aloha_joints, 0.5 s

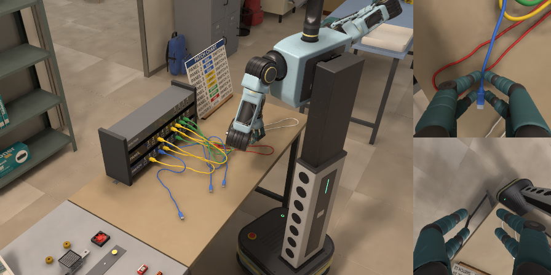R joints 32 120 -60 134 93 -56 -123, 268 -423 229, 0 0 -100, -81 59 0, 44, tips 19 -30 131, 19 30 131, -19 30 131, -19 -30 131. L joints -6 27 -53 121 10 -96 -116, 226 83 40, 0 1 -100, 99 11 0, 1, tips 19 9 132, 19 -8 132, -19 -13 131, -19 10 130. Torso joints 825. Base. Camera -889 1259 1219, 63 -50 -59, -62 -78 0
[-0.104, 0.467, -0.932, 2.117, 0.183, -1.676, -2.017, 0.01, 0.019, 0.009, 0.132, 0.019, -0.008, 0.132, -0.019, -0.013, 0.131, -0.019, 0.010, 0.130, 0.567, 2.091, -1.050, 2.343, 1.626, -0.980, -2.147, 0.40, 0.019, -0.030, 0.131, 0.019, 0.030, 0.131, -0.019, 0.030, 0.131, -0.019, -0.030, 0.131, 0.825, 0.000, 0.000, 0.000]

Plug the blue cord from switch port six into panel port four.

[-0.086, 0.484, -0.897, 2.164, 0.224, -1.724, -2.028, 0.00, 0.019, -0.024, 0.108, 0.019, 0.037, 0.092, -0.019, 0.030, 0.097, -0.019, -0.032, 0.095, 0.567, 2.091, -1.049, 2.343, 1.626, -0.980, -2.146, 0.40, 0.019, -0.030, 0.131, 0.019, 0.031, 0.131, -0.019, 0.030, 0.131, -0.019, -0.030, 0.131, 0.825, 0.000, 0.000, 0.000]
